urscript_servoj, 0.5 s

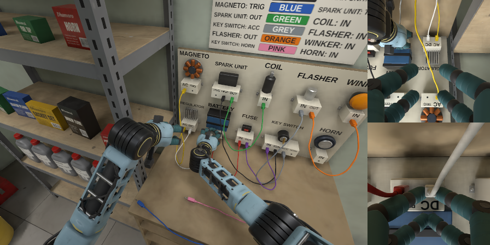R joints 40 -4 -43 44 -54 -51 1, 711 -126 896, 90 -34 -28, 35 94 0, 5, tips 19 -9 129, 19 13 130, -19 4 130, -19 -6 130. L joints 25 7 -29 120 7 -87 -74, 544 48 1069, 74 -27 -61, 34 94 0, 23, tips 19 20 131, 19 -20 131, -19 -20 131, -19 19 131. Torso joints 751. Base. Head 0 41. Camera 133 3 1460, 76 0 -65, 0 -100 0
servoj([0.6928, -0.0678, -0.7441, 0.7707, -0.9437, -0.8919, 0.0249]) # right
rq_move(243) # right
set_thumb([0.019, -0.009, 0.129]) # right
set_index([0.019, 0.013, 0.130]) # right
set_middle([-0.019, 0.004, 0.130]) # right
set_ring([-0.019, -0.006, 0.130]) # right
servoj([0.4329, 0.1150, -0.5076, 2.0939, 0.1194, -1.5185, -1.2854]) # left
rq_move(201) # left
set_thumb([0.019, 0.020, 0.131]) # left
set_index([0.019, -0.020, 0.131]) # left
set_middle([-0.019, -0.020, 0.131]) # left
set_ring([-0.019, 0.019, 0.131]) # left
set_torso([0.751])
set_base([0.000, 0.000, 0.0000])
set_head([0.0009, 0.7138])

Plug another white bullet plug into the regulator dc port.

servoj([0.5559, -0.0230, -0.6834, 1.0984, -0.7659, -1.0130, -0.2601]) # right
rq_move(189) # right
set_thumb([0.019, -0.026, 0.132]) # right
set_index([0.019, 0.020, 0.131]) # right
set_middle([-0.019, 0.020, 0.131]) # right
set_ring([-0.019, -0.020, 0.131]) # right
servoj([0.4288, 0.1172, -0.5082, 2.1051, 0.1178, -1.5230, -1.2840]) # left
rq_move(202) # left
set_middle([-0.019, -0.019, 0.131]) # left
set_head([0.0026, 0.7126])
